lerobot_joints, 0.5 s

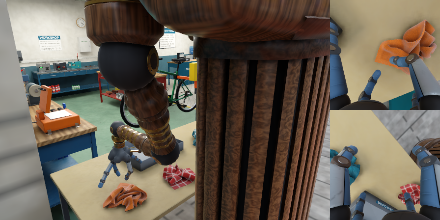R joints 91 83 -122 96 78 -60 -80, 462 -669 175, 0 0 -100, 0 100 0, 195, tips 0 -110 179, 109 0 179, 0 109 179, -109 0 179. L joints -64 36 67 74 -33 -90 12, 649 -27 81, 0 0 -100, -98 -19 0, 43, tips 0 32 179, 146 0 158, 0 -31 179, -146 0 157. Torso joints 575. Base. Camera -329 498 789, 72 -63 -29, -66 -75 -3
{"right_j1.pos": 91.4, "right_j2.pos": 83.0, "right_j3.pos": -121.5, "right_j4.pos": 95.7, "right_j5.pos": 78.3, "right_j6.pos": -59.7, "right_j7.pos": -80.5, "right_grip.pos": 100, "right_thumb_x.pos": 0.0, "right_thumb_y.pos": -109.6, "right_thumb_z.pos": 178.9, "right_index_x.pos": 109.4, "right_index_y.pos": 0.0, "right_index_z.pos": 179.0, "right_middle_x.pos": 0.0, "right_middle_y.pos": 109.4, "right_middle_z.pos": 179.0, "right_ring_x.pos": -109.4, "right_ring_y.pos": 0.0, "right_ring_z.pos": 179.0, "left_j1.pos": -64.2, "left_j2.pos": 36.1, "left_j3.pos": 67.3, "left_j4.pos": 74.4, "left_j5.pos": -33.0, "left_j6.pos": -90.1, "left_j7.pos": 12.2, "left_grip.pos": 22, "left_thumb_x.pos": 0.0, "left_thumb_y.pos": 31.6, "left_thumb_z.pos": 178.9, "left_index_x.pos": 145.6, "left_index_y.pos": 0.0, "left_index_z.pos": 157.5, "left_middle_x.pos": 0.0, "left_middle_y.pos": -31.2, "left_middle_z.pos": 178.7, "left_ring_x.pos": -146.0, "left_ring_y.pos": 0.0, "left_ring_z.pos": 157.2, "t1.pos": 575.0, "forward.pos": 0.0, "left.pos": 0.0, "turn_left.pos": 0.0}

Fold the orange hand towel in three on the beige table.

{"right_j1.pos": 91.4, "right_j2.pos": 83.0, "right_j3.pos": -121.5, "right_j4.pos": 95.7, "right_j5.pos": 78.3, "right_j6.pos": -59.7, "right_j7.pos": -80.5, "right_grip.pos": 100, "right_thumb_x.pos": 0.0, "right_thumb_y.pos": -109.6, "right_thumb_z.pos": 178.9, "right_index_x.pos": 109.4, "right_index_y.pos": 0.0, "right_index_z.pos": 179.0, "right_middle_x.pos": 0.0, "right_middle_y.pos": 109.4, "right_middle_z.pos": 179.0, "right_ring_x.pos": -109.4, "right_ring_y.pos": 0.0, "right_ring_z.pos": 179.0, "left_j1.pos": -61.7, "left_j2.pos": 35.2, "left_j3.pos": 64.4, "left_j4.pos": 71.4, "left_j5.pos": -31.0, "left_j6.pos": -88.1, "left_j7.pos": 3.1, "left_grip.pos": 22, "left_thumb_x.pos": 0.0, "left_thumb_y.pos": 31.4, "left_thumb_z.pos": 178.3, "left_index_x.pos": 145.7, "left_index_y.pos": 0.0, "left_index_z.pos": 157.9, "left_middle_x.pos": 0.0, "left_middle_y.pos": -31.6, "left_middle_z.pos": 178.8, "left_ring_x.pos": -146.1, "left_ring_y.pos": 0.0, "left_ring_z.pos": 157.1, "t1.pos": 574.9, "forward.pos": -0.1, "left.pos": 0.0, "turn_left.pos": 0.0}
